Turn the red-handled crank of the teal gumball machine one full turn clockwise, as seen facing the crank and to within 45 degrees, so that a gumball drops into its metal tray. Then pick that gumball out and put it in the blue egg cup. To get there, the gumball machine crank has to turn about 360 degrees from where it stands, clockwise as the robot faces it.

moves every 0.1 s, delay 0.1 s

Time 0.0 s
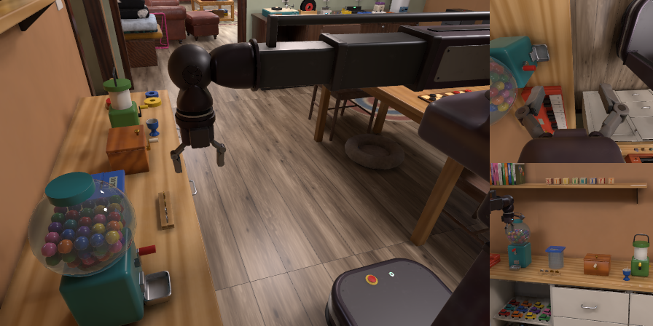C535 R478588372500600500595500530070e503539377

hold
R499500499500498502500
R497500497499494505500
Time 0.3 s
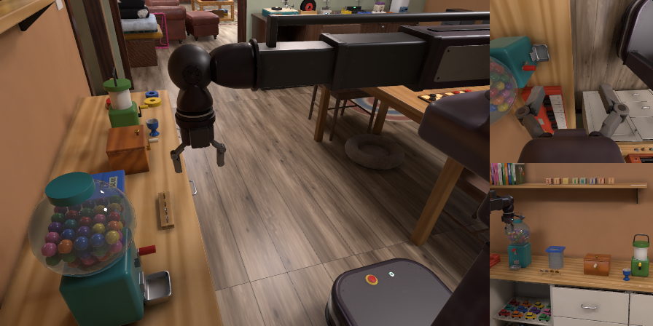C535 R478588372498600500595502531070e503539377

R495499495498490508500
R493498493498487511500
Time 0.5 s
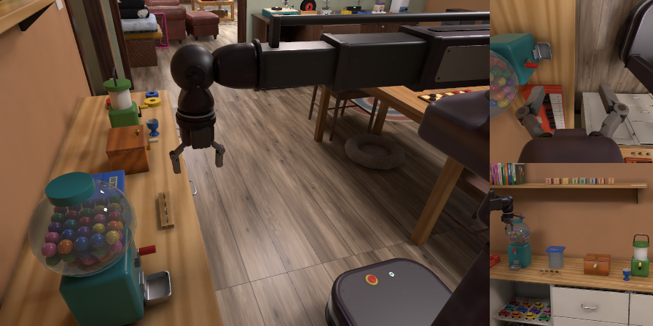C535 R477588371493600498592507538070e505539377

R492497492499486512500
R492496492500486512500
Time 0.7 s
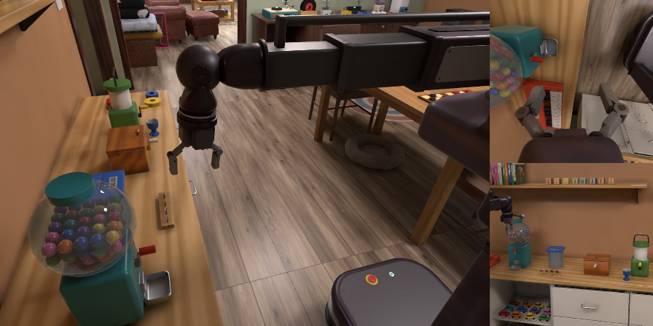C535 R475587369484599496586516548070e508539376

R492495492500486513500
R493494492500486513500
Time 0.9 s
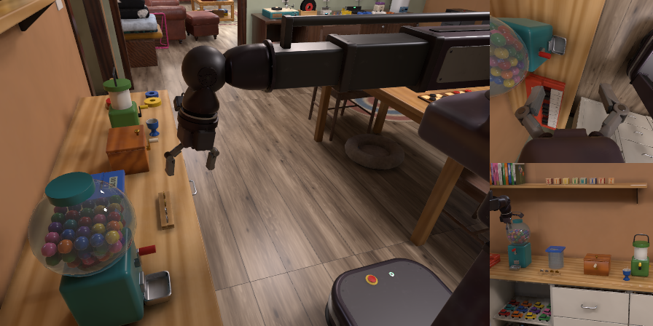C535 R473586367475597494579524557070e510539376

R493493492501486513500
R493492492502487513500
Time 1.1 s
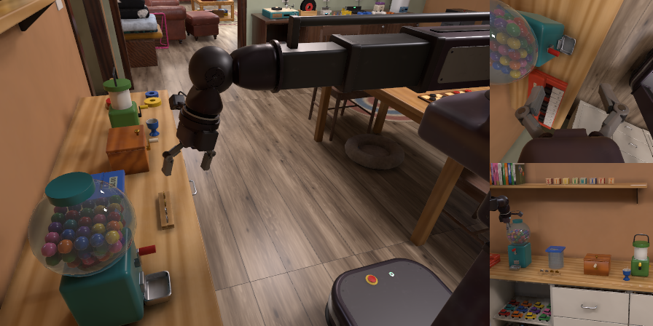C535 R472585365466594491569531565070e513539375

R494491492502487514500
R495490492503487514500
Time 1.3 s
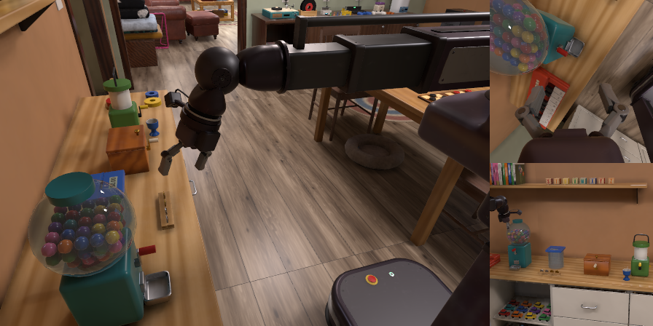C535 R470583363458590489559537572070e516539375

R495490492503487514500
R495489493504488514500
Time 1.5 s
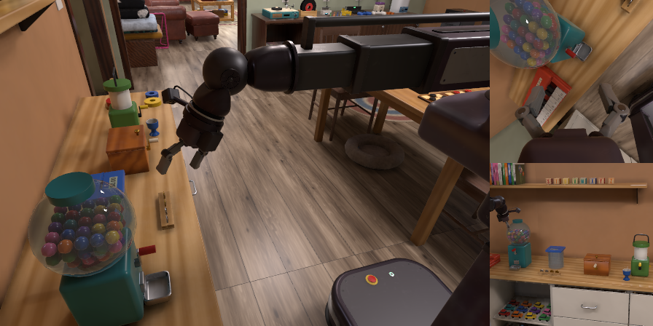C535 R469581362452587487550540577070e517539374

R495488493504488514500
R496486493504488514460
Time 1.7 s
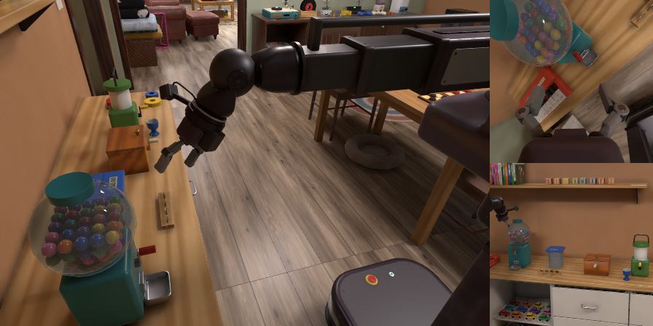C535 R468578359442580484535543583070e521539374

R497486493505489514460
R498485492506489514460
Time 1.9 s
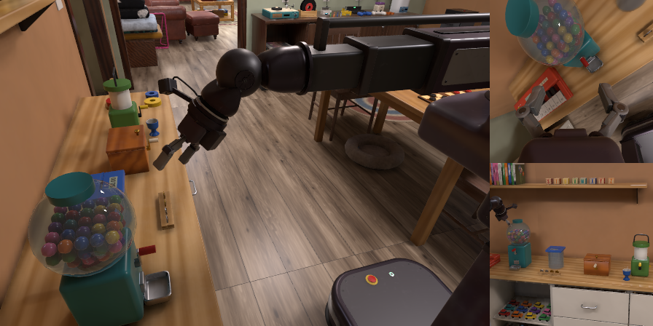C535 R467576358435574481523543587062e524539374

R498484492506490515460
R499483493506490515460
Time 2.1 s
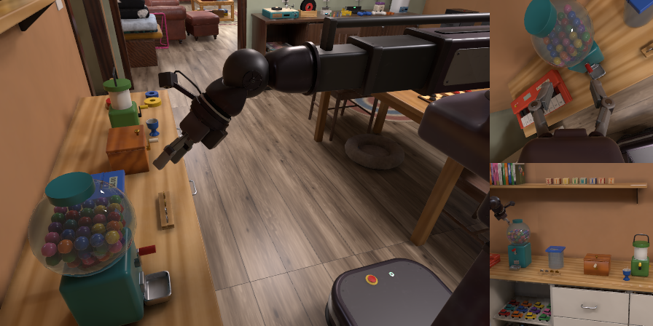C535 R467572356429567479512540591037e526539373

R500483494507490515463
R500483495507491515500
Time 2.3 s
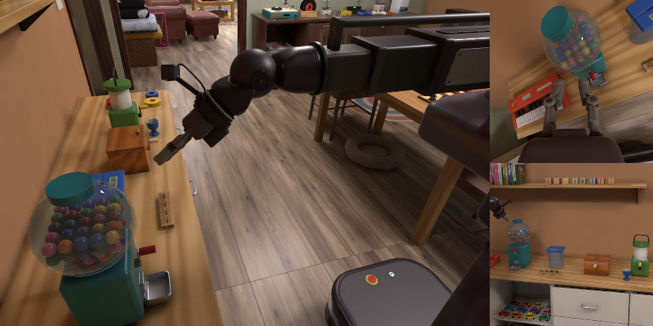C535 R467568355423560477500536593007e529539373

R501482495507492515500
R502481494507492516500
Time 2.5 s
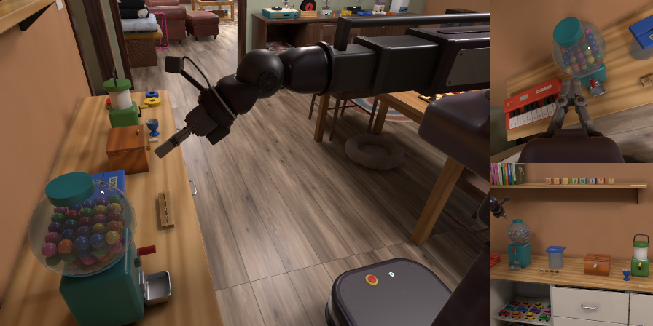C535 R467565353419552475490531595000e531539373

R503480494508493516500
R504480495508494516500
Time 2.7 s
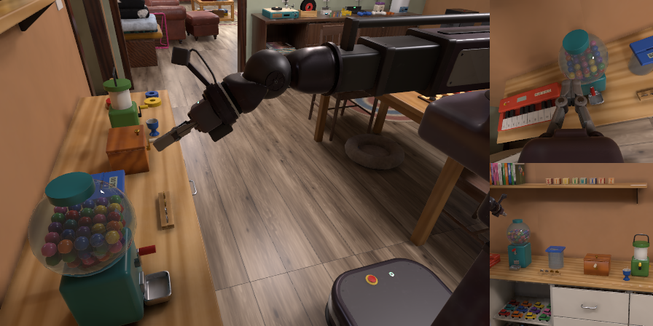C535 R468560352414543473481523596000e534539373

R505480495508494516500
R506479495509494516500
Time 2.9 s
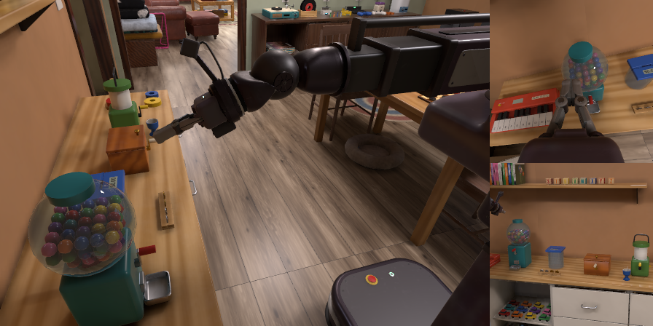C535 R469557351411537472476517596000e536539372

R506481496508496514500
R505484498506497512500
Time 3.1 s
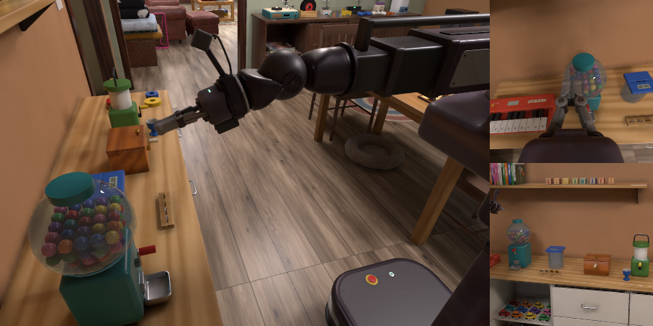C535 R471552350408526470470505595000e539539372

R503490499504498508500
R501496500
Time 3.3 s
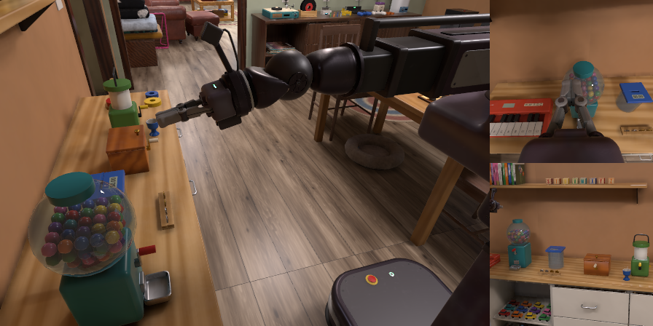C535 R471550350407521469469500595000e541539372

hold
R500499500
hold
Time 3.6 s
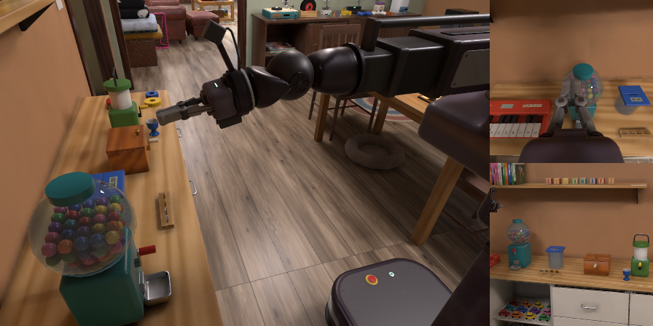C535 R471549350407520469469500595000e541539372

R500501500
R500504500e500504500
R500508501e500509500
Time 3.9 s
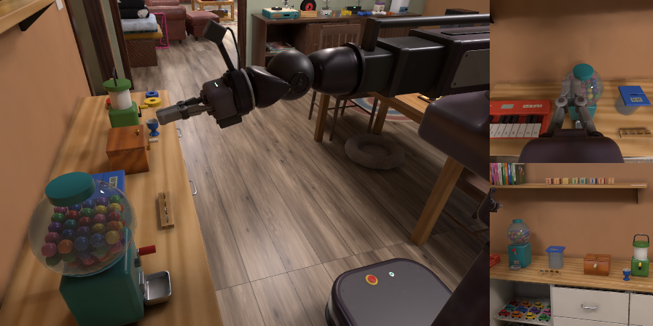C535 R471549349407521469469500595000e541540372

R500513501e500513501
R500516500e500516500
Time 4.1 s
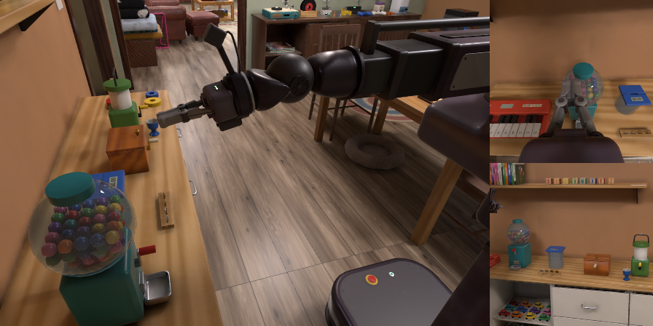C535 R471552350407521469469500595000e541542372

R500519500e500519500
R500523500e500520500
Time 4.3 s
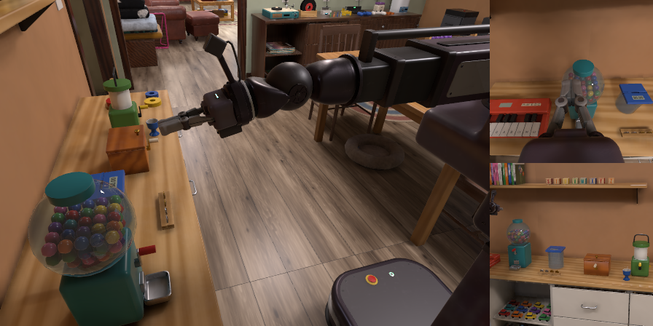C535 R471556350407521469469500595000e541547372

R500526500e499522500
R500528500e499522500
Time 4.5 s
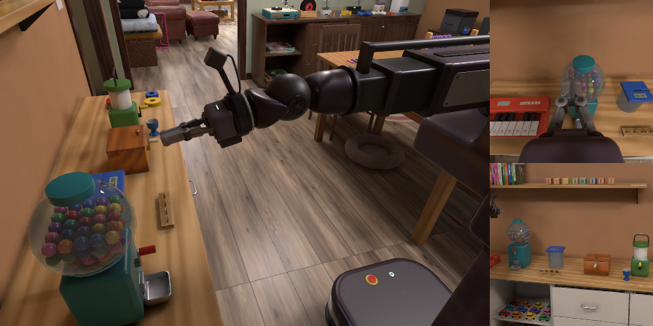C535 R471561350407521469469500595000e541552372

R500527501e500522500
R500524501e500521500
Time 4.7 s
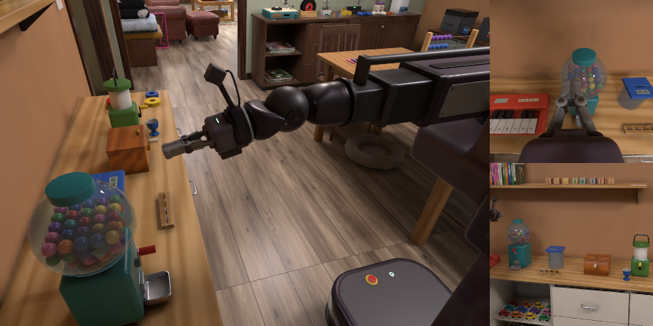C535 R471566349408523469469500595000e541557372

R500524500e500521500
R500524500e500521500
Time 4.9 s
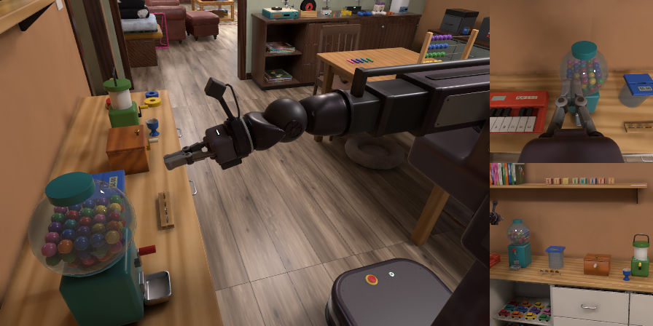C535 R471571350407522469469500595000e541562372

R500524500e500521500
R500524500e500522500
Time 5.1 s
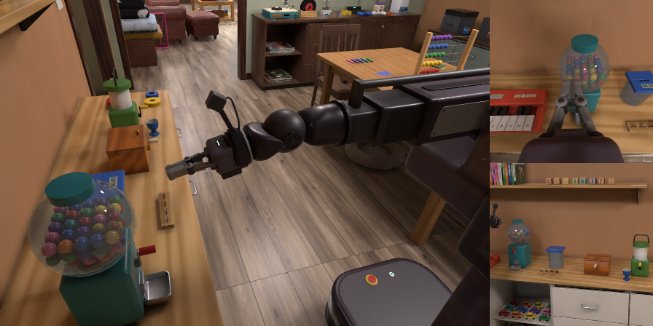C535 R471576350407522469469500595000e541567372

R500524500e500522500
R500524501e500521500
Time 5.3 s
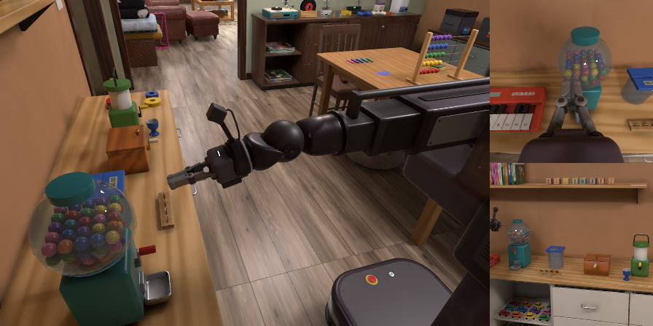C535 R471581349407522469469500595000e541572372

R500525501e500522500
R500525500e500521500
